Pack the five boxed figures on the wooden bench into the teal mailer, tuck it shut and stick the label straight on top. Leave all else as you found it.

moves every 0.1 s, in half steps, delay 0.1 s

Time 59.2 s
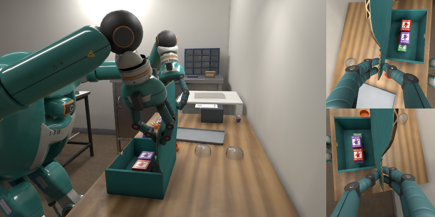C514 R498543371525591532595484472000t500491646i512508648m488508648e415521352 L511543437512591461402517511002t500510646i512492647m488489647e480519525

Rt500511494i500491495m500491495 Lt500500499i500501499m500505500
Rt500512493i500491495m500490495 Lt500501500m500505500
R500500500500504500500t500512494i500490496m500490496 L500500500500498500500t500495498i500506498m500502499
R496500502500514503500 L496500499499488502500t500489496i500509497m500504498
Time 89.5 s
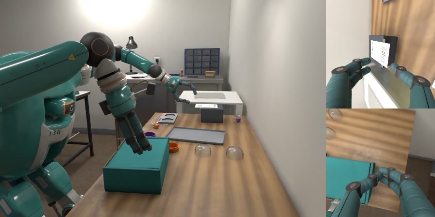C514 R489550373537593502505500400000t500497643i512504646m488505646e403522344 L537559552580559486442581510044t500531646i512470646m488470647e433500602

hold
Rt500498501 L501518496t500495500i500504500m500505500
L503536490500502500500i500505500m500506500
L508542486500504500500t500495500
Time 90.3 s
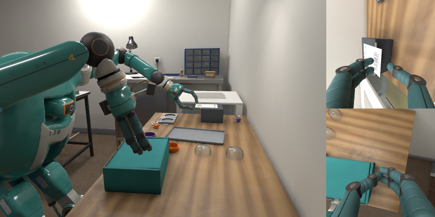C514 R489550373537593502505500400000t500496643i512505646m488505646e403522344 L541569549579559485442581511026t500522646i512478646m488480647e440504600

Ri500501500 L522504494t500495500i500505500m500506500
L513506499t500495500i500505500m500506500
Lt500495500i500505500m500506500
L500498500t500495500i500505500m500506500
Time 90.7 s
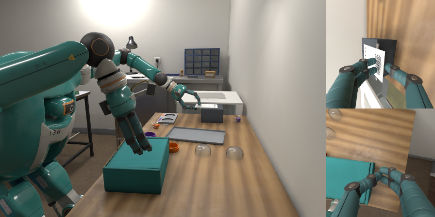C514 R489551373537593502505500400000t500495643i512506646m488505646e402522344 L544570548579559485442581511013t500516646i512484646m488487647e442505598

Ri500499500 Lt500495500i500505500m500506500
Rt500511495i500491496m500492496 Lt500495500i500505500m500506500
Rt500521488i500483491m500483491 Lt500495500i500505500m500506499
Rt500523486i500481490m500481490 Lt500499500i500505500m500501499
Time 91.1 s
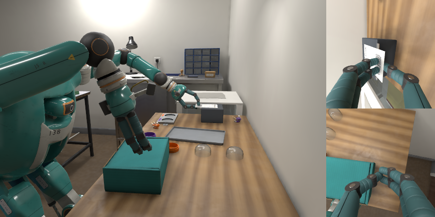C514 R489550373537593502505500400000t500499642i512503645m488503645e402522344 L544569548580559485442581511003t500511646i512490647m488491648e442505598

Rt500515491i500487493m500487494 Li500505500
Rt500507496i500493497m500493497 L500500500i500505500
Rt500501499i500498499m500498499 L494492501t500494498i500501499m500505499
Rt500495501i500503501m500503501 L489480502t500490496i500503498m500507498
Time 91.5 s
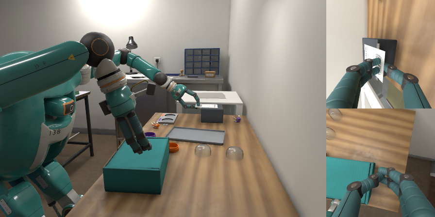C514 R489551373537593502505500400000t500499642i512503645m488503645e402522344 L544568548580558485443581511001t500510646i512492647m488492647e442505599

Rt500495501i500503501m500503501 L479476505t500489495i500505497m500508497
L471470506t500492497i500506497m500508497
L471466506t500494498i500506497
Rt500499501 L469462505m500507497
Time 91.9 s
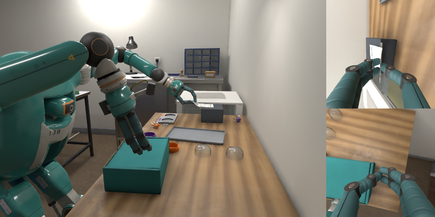C514 R489550373537593502505500400000t500495643i512506646m488506646e402522344 L538562549580559485442581511000t500507645i512493646m488494647e436502601

Rt500510495i500492496m500492496 L464454506
Rt500521488i500483491m500483491 L458446507
Rt500525484i500479488m500479488 L455446497
Rt500517489i500485492m500485492 L456448483
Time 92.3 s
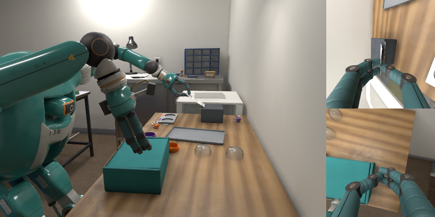C514 R489550373537593502505500400000t500501640i512502644m488502644e402522344 L529551550580559485443581511000t500507645i512493646m488494647e426497604

Rt500509495i500491496m500491496 L463468453
Rt500503498i500496499m500496499 L467488424
Rt500497501i500501501m500501501 L470498409
Rt500494503i500504502m500504502 L471500407
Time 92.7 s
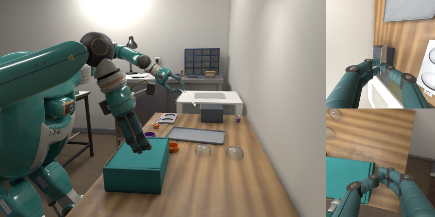C514 R489550373537593502505500400000t500499641i512503645m488503645e402522344 L521546536580559485442581511000t500507645i512493646m488494647e430497603

Rt500495502 L471500407500498500500
L470500406
Rt500496501 L471500407e581516450
Ri500501500m500501500 L471500407
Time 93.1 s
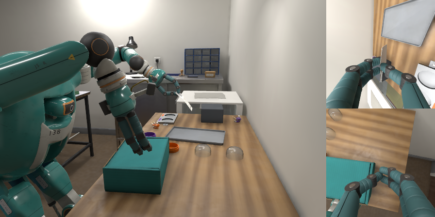C514 R489551373537593502505500400000t500495643i512506647m488506647e403522344 L515546515580559486442581511000t500507645i512493646m488494647e447502594

Rt500504498i500496498m500496498 L471500407500498500500
Rt500516492i500487493m500487493 L471502407
Rt500525484i500479488m500479488 L471502407
Rt500521487i500482490m500482490 L470502406e571508403
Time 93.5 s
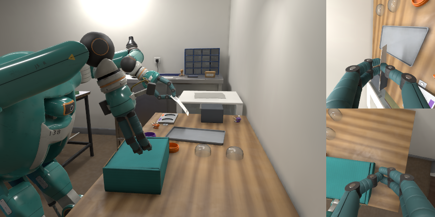C514 R489550373537593502505500400000t500500640i512503645m488503645e403522344 L508547494580559486442581510000t500507645i512493646m488494647e465506577

Rt500513492i500488494m500488494 L471500407500498500500
Rt500506496i500494497m500494497 L471500407
Rt500500499i500499500m500499500 L471502407
Rt500494503i500503502m500504502 L471500407
